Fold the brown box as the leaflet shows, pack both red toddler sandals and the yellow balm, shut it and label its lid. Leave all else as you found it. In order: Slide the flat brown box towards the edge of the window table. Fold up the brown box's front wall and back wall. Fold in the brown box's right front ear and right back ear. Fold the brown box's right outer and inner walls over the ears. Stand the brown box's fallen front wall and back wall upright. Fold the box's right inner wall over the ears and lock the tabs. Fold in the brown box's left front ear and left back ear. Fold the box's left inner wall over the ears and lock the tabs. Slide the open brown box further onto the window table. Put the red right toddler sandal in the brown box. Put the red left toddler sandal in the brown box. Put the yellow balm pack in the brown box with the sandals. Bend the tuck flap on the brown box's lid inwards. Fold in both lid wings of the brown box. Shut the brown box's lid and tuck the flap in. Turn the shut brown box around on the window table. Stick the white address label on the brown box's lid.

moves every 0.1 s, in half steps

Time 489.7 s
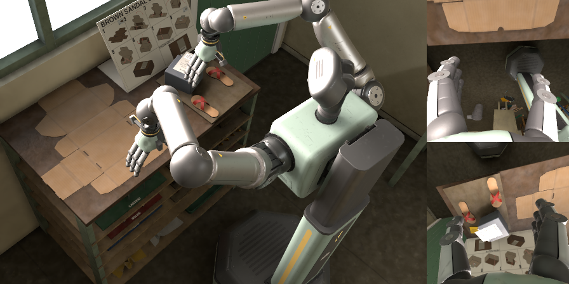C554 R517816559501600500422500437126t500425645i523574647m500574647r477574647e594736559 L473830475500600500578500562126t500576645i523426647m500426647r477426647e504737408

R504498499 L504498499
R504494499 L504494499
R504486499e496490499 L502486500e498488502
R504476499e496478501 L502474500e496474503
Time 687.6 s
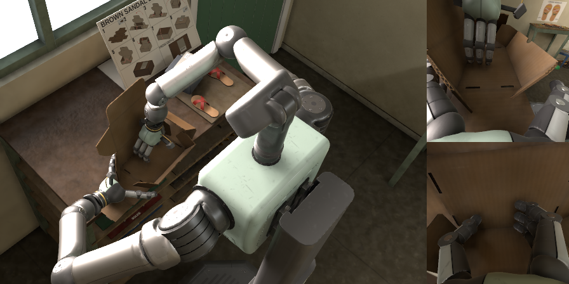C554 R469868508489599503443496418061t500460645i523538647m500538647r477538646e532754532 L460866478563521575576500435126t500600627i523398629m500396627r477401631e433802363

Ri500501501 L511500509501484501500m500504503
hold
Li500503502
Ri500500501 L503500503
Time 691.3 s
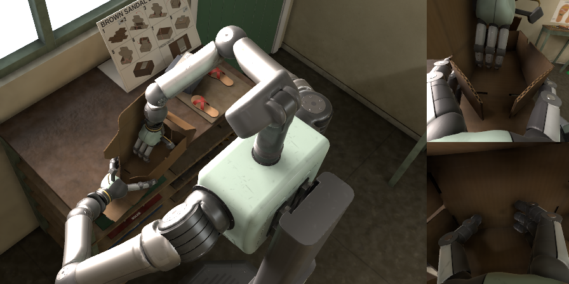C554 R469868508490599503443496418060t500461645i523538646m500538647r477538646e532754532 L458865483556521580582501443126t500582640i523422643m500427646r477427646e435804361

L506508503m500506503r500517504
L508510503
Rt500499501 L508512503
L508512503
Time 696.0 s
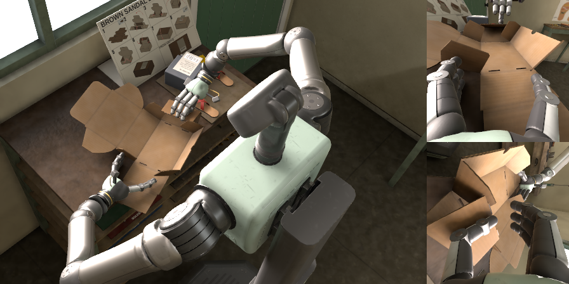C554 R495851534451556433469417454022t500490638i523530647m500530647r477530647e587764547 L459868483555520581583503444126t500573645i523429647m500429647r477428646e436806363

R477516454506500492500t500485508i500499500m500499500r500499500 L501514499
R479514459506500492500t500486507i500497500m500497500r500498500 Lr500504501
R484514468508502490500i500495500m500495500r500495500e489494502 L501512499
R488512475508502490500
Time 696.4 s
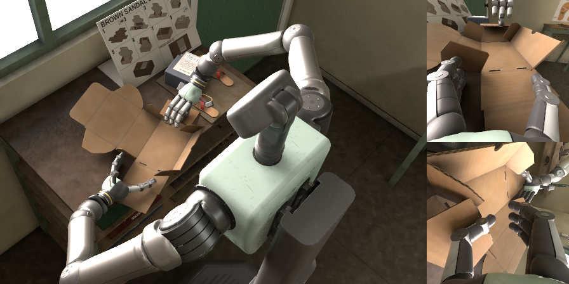C554 R491850527455564438463424447022t500487642i523526647m500526647r477527647e586761547 L458868483555520581583504444126t500573645i523429647m500429647r477429646e436806363

R491508478506500492500i500495500m500495500r500495500
R491504478509500492500
R491502478509500492500t500490503r500497500 L504512496r500503502
R494500487506500495500t500490502
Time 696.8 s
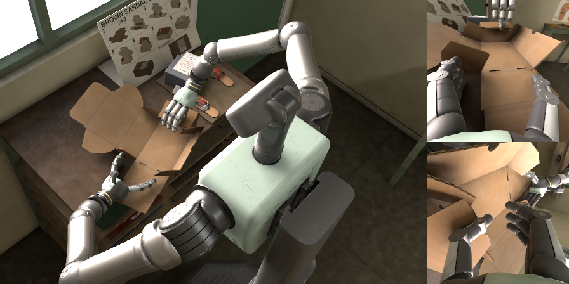C554 R489851523459571443459430442025t500480644i523523647m500523647r477523646e584759548 L458868483555520581583504444126t500573645i523429647m500429647r477429646e436806363

R497498494t500490502m500499500
hold
Rt500493501 Lr500503501
R503502500
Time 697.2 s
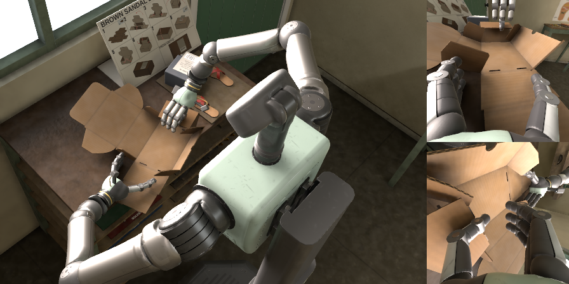C554 R488850523460572443459430441028t500476645i523522647m500522647r477522646e583759548 L458868483555520581583503444126t500573645i523429647m500429647r477429647e436806363

Rt500494501
hold
Lt500501500i500499500m500499500
R504488502 L503504494t500504499i500495499m500496499r500499500
R505466506t500494502 L501494489t500507498i500492497m500493498r500495498
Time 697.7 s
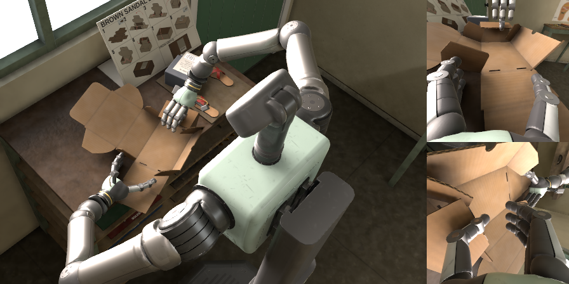C554 R489849523460572443458430442030t500474645i523522647m500522647r477522646e584758548 L458868483555520581583503444126t500574645i523427646m500428646r477428647e436806362

R504450507 L498484486i500492497r500494498
R504446504t500501500i500502500m500502500r500502500 L496476484t500500501i500501501m500501501r500499500
R502434493t500499499i500505500m500506500r500506500 L489474470t500499500i500501500m500499500r500498499
R494418481t500503499i500501500m500502500r500502500 L481476452i500503501m500501500r500500501
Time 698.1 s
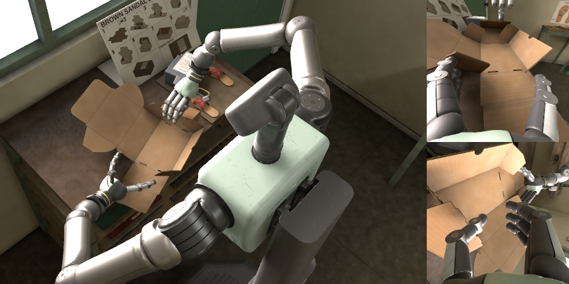C554 R489837525459572443458430442034t500472646i523524647m500523647r477524646e588753548 L457864479555521581582500443126t500578644i523423645m500424646r477425646e435803357

R487440477510498496500t500499499i500504500m500504500r500504500e490462501 L481484452t500503498i500497498m500496498r500496498
R484480482522496491500t500496499i500506500m500506500r500506500e467466503 L488492463t500508496i500493496m500493496r500493496
R482504486527494489500t500492500i500509500m500509500r500509500 L491496473t500511494i500490494m500490494r500490494
R481510488530492486500t500489500i500511500m500511500r500511500 L491498476t500512492i500489492m500488492r500488492
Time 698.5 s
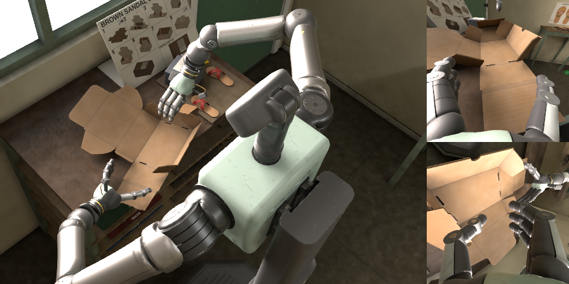C554 R486831521465581453457441432043t500469645i523530647m500530647r477530647e584746548 L454861471555521581582500443126t500583641i523418642m500418642r477419642e434799350

R482508489530492486500t500488500i500512500m500512500r500512500 L491498476t500512490i500488491m500488491r500488491
R484508488530492489500t500489500i500510500m500510500r500510500 L493496474t500514489i500487492m500487491r500487491
R485508487530494489500 L494498473t500513489i500487492m500488492r500488492
R485508487532494487500 L494498473
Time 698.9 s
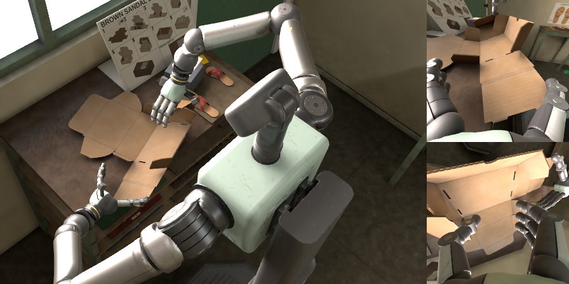C554 R482833519474591468456460420065t500458645i523541647m500541647r477541647e571741547 L452861466556521581582500443126t500594632i523406634m500406634r477406634e434797347

R484508488532492487500 L493498474
R484508488532492487500 L493496474t500502498
R484508488530494489500 L494498476
R485510487530494489500i500501500m500501500r500501500 L494498476
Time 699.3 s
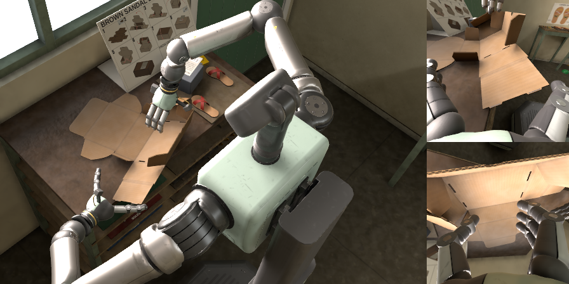C554 R478835517485599492459487410069t500456645i523542647m500543647r477543647e555737543 L450861460555521581582500443126t500601626i523400630m500400630r477400630e434795343

R490534492522494491500t500497500i500503500m500503500r500503500e432496473 L497498481
R497564497
R503558500 L503498500
R506526503
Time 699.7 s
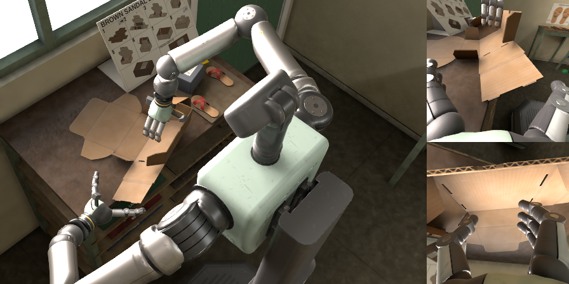C554 R477845516490600501461497408073t500454645i523545647m500545647r477545647e546740539 L449861457556520581582500443126t500601626i523400630m500400630r477400630e434794342

hold
R503498497
hold
hold
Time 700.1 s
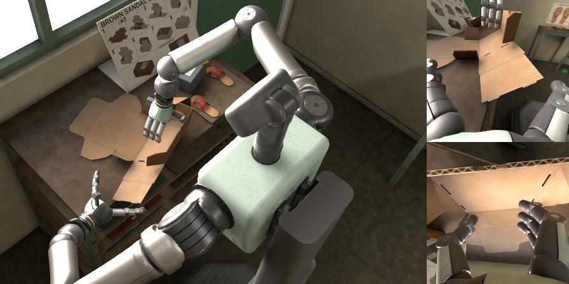C554 R477847516489599501461497408075t500453645i523545647m500545647r477545647e546740539 L449860458556521581582500443126t500601626i523400630m500400630r477400630e434794342

R493518504
R485538508501500499500
R485546508500500497500
R485542508
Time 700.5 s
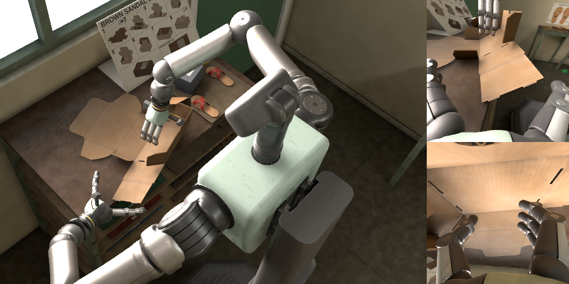C554 R474853518491600501461498408075t500453645i523545647m500545647r477545647e542744538 L449861458556521581582500443126t500601626i523400630m500400630r477400630e434794342

R497536503
R509528498
R513524496
R513524496500500503500
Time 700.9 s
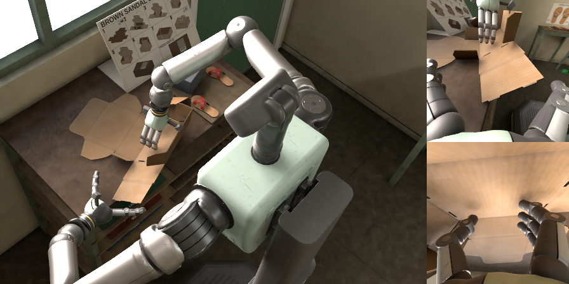C554 R474860518491600501461498408075t500453645i523545647m500545647r477545647e540749538 L449860458556521581582500443126t500601626i523400630m500400630r477400630e434794342

R512526495
R510526496501500501500
R509522498
R509520498e494508497
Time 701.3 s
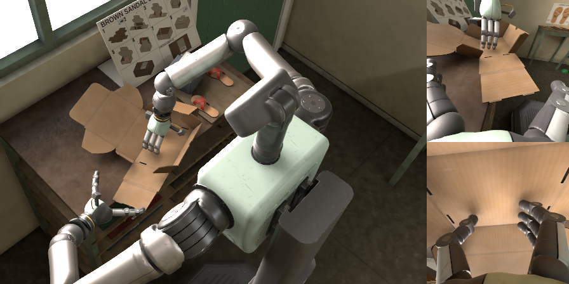C554 R476866517490599502461497408075t500453645i523545647m500545647r477545647e541753538 L449861458556521581582500443126t500601626i523400630m500400630r477400630e434794342

R506518500
R504516499
R504512499
R506512500
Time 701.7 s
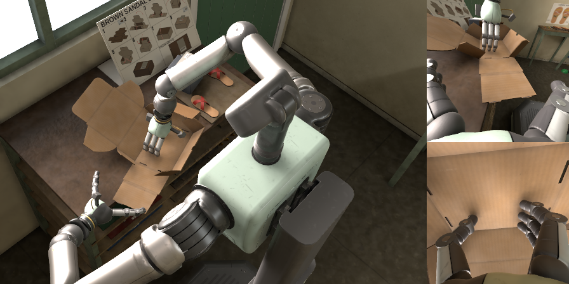C554 R476868516489599501461497408075t500452645i523546646m500545647r477545647e540754538 L449860457556521581582500443126t500601626i523400630m500400630r477400630e434794342

hold
Rt500501500
hold
Ri500498501
R506510500
Rt500501500
hold
Ri500497502
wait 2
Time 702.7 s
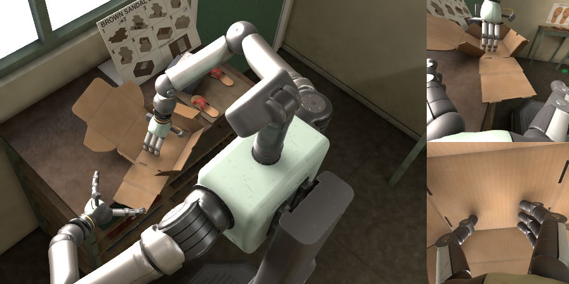C554 R476868516490599501461497408075t500453645i523546646m500545647r477545647e541754538 L449860457556521581582500443126t500601626i523400630m500400630r477400630e434794342

R500510500503502500500
R489508494503504500500
R481508488503506500500
R479508486503508500500
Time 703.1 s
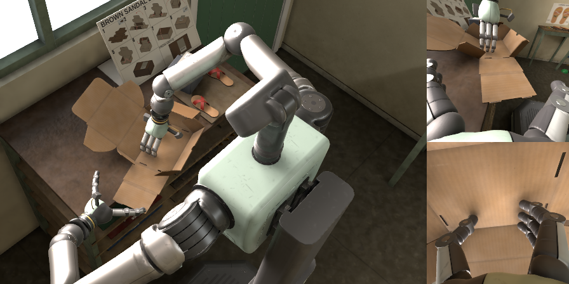C554 R473868515489599501458496409075t500453645i523546647m500545647r477545647e538754536 L449860458556521581582500443126t500601626i523400630m500400630r477400630e434794342

R481508488503508500500
R479508486503506500500
R478508488503508500500
R478506488503508500500i500498500
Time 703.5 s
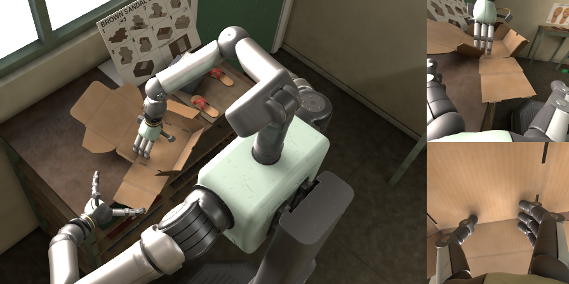C554 R468868512489599501454496411075t500453645i523545647m500545647r477545646e534756533 L449860457556521581582500443126t500601626i523400630m500400630r477400630e434794342

R479508489504508499500
R478508488504508499500
R478508488503508500500
R481506488503506500500i500500501
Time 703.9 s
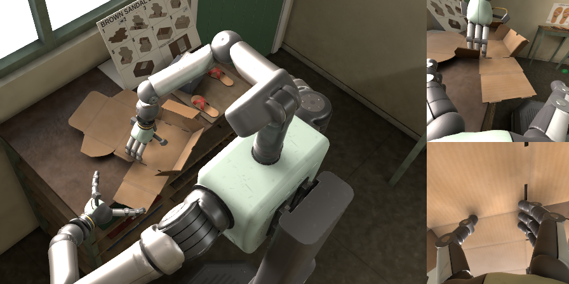C554 R461868509489599502448496415074t500453645i523544647m500545647r477546646e529757530 L449860457556521581582500443126t500601626i523400630m500400630r477400630e434794342

R486506491501506499500
R495508494i500503501
R502508496503500500500i500506501
Ri500508501
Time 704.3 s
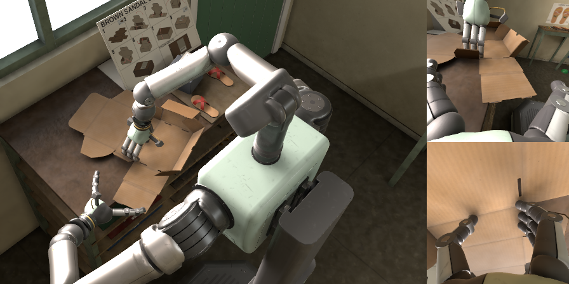C554 R459868509490599502446496416074t500453645i523539646m500545647r477546646e527758528 L449860458556521581582500443126t500601626i523400630m500400630r477400630e434794342

Rt500499500i500509501
Ri500511500
Ri500512500
R503510497i500513500
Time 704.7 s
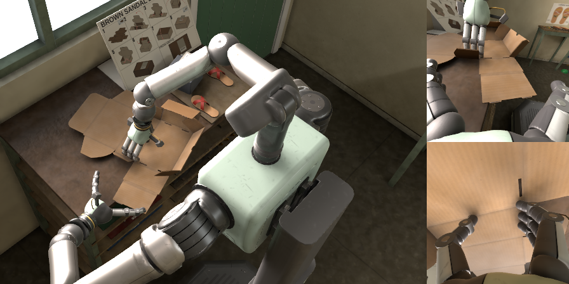C554 R459868509489599503446497416075t500452645i523540646m500545647r477546646e527758528 L449860458556521581582500443126t500601626i523400630m500400630r477400630e434794342

R502514496i500514500
R503518494i500514501
R503520494t500501500i500515501
Ri500516501
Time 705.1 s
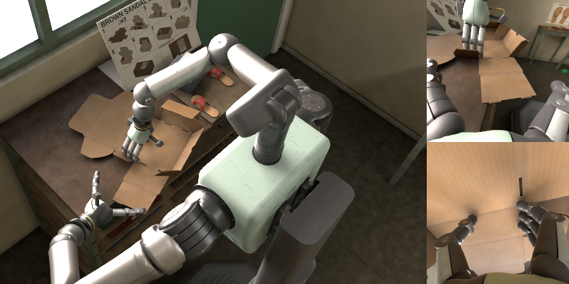C554 R459868509489599503446497416076t500452645i523541646m500546647r477546646e527758528 L449860457556521581582500443126t500601626i523400630m500400630r477400630e434794342

Ri500517501
Ri500518501
R505520493t500501501i500519501
Ri500520501
R503488500t500505500i500503501m500496500r500496500
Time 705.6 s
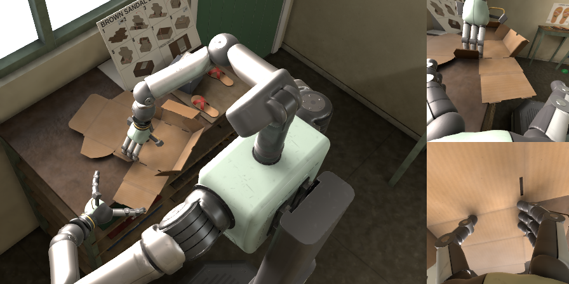C554 R459868509490599503446497416076t500452645i523542646m500546647r477546646e527758528 L449860458556521581582500443126t500601626i523400630m500400630r477400630e434794342

R507466502i500501501m500495500r500495500
R507444507t500505500i500502499m500495500r500495500 L501498499
R511432509t500501500i500501500m500499500r500499500
R518426511500510497500t500506500i500499500m500497500r500497500
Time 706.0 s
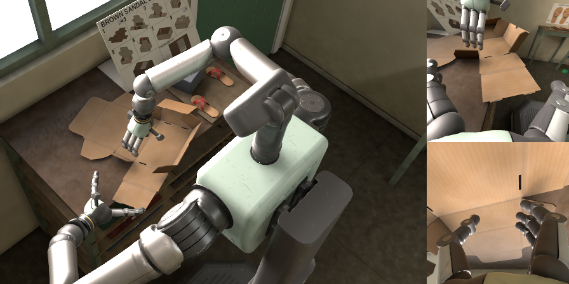C554 R460858510490599503447497416067t500457645i523549647m500541647r477541646e530752531 L449861457556520581582500443126t500601626i523400630m500400630r477400630e434794341

R527430508496528493500t500501500i500498500m500499500r500499500
R531436507495538491500t500504500i500495500m500495500r500495500e512466508
R532438506495540491500t500506500i500493500m500493500r500493500e514460506
R532436503495542491500t500509500i500490500m500490500r500490500e510454502
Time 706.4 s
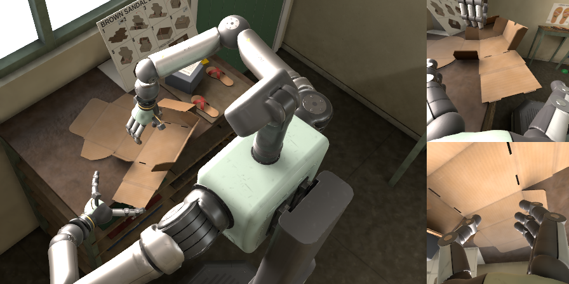C554 R466844512496600502427498432060t500460645i523545647m500538647r477538647e534743533 L449861458556521581582500443126t500601626i523400630m500400630r477400630e434794341

R534436504493542490500t500510500i500489500m500495500r500495500e509442498
R535446503493542493500t500505500i500488500m500495500r500495500e514448501
R540468499497546497500t500505500i500488500m500495500r500495500e520476507
R541480495499548499500t500505500i500495500m500495500e524478508
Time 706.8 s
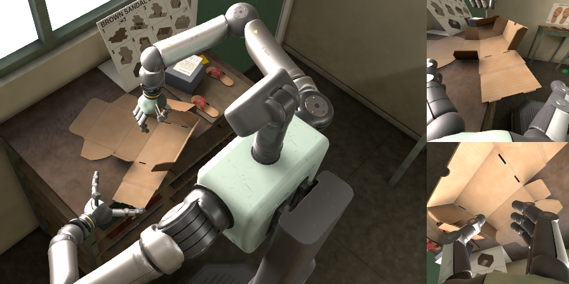C554 R473833513501600499408501460045t500468645i523532647m500531647r477531647e538733535 L449861457556521581582500443126t500601626i523400630m500400630r477400630e434794342

R541484495500548500500i500495500m500495500r500495500e524480508
R541484492501548499500t500504499i500498499m500498499r500498499e528488513
R541484492500548500500t500508498i500494499m500495499r500496499e524488508
R540484493500548500500t500501500i500499500m500499500r500499500e525482507
